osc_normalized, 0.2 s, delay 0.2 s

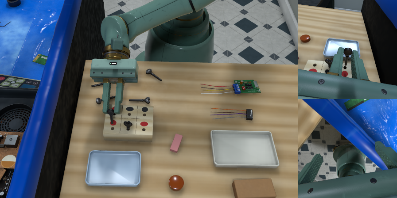R 520 -78 204, 0 0 -100, 0 -100 0, 110. L 774 225 106, 79 49 -37, 49 -87 -9, 17. Camera 1094 542 721, -51 -34 -79, -57 82 2

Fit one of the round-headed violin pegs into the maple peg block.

[0.000, 0.000, 0.000, 0.000, 0.000, 0.000, -1.00, 0.000, 0.000, 0.000, 0.000, 0.000, 0.000, 1.00]
